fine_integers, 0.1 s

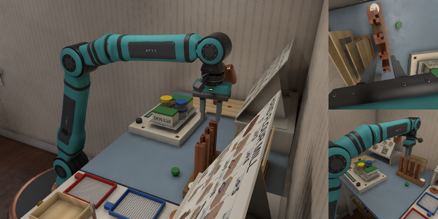R 733 -271 212, 0 0 -100, -95 30 0, 39. Base. Camera 674 -1053 616, -10 89 -44, 99 11 -2
73282,-27102,21208,18510,-25363,-51,3860,0,0,0

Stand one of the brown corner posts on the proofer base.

73255,-27085,20825,18461,-25414,4,3860,-2,1,0
